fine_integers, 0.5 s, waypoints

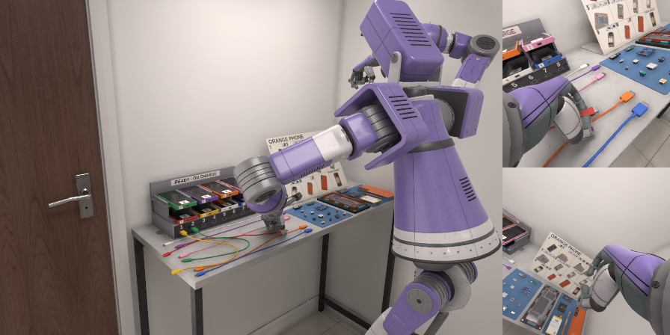R 400 -274 1332, 0 0 -100, 100 0 0, 11, tips 17 28 106, 17 66 108, 6 43 74, -10 40 66. L 389 149 846, -11 -33 -94, -96 29 1, 4, tips 18 -33 106, 18 -59 108, 7 -44 66, -10 -40 58. Base. Camera -479 1000 1428, 74 -61 -27, -63 -77 1
39952,-27362,133154,22189,22230,7,1149,1738,2821,10647,1735,6622,10754,618,4318,7414,-1001,4032,6585,38895,14861,84618,16927,-22726,2886,389,1795,-3252,10639,1814,-5932,10786,663,-4350,6577,-990,-4037,5819,0,0,0

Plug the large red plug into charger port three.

40044,-27369,133179,22209,22222,-2,1082,1685,2816,10528,1724,6632,10757,573,4348,7402,-1013,4012,6656,38921,14899,84417,16984,-22691,2873,997,1796,-2956,10633,1732,-6489,10754,663,-4327,7473,-987,-3954,6565,19,-9,-3
